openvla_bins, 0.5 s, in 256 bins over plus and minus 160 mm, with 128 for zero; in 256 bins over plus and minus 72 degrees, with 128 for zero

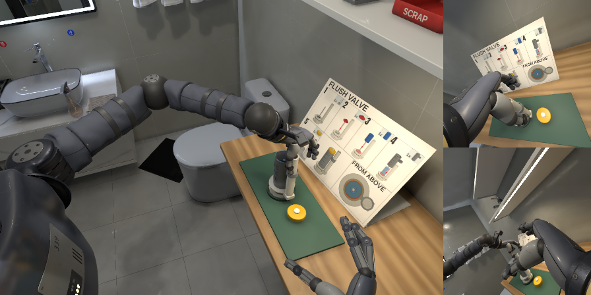R 165 165 496, -39 -57 72, 79 -61 -5, 96, tips 15 -12 123, 21 106 124, 4 106 125, -13 107 122, -28 104 102. L 219 41 802, 21 78 59, -78 50 -39, 69, tips 15 -5 124, 24 -89 125, 6 -88 125, -10 -40 66, -21 -39 59. Camera 819, -7 -73 -68

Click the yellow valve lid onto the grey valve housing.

128 128 128 128 128 128 255 128 128 128 128 128 128 128 128 128 128 128 128 128 128 128 146 189 142 152 123 148 183 128 128 128 128 128 128 128 128 128 128 128 128 128 128 128
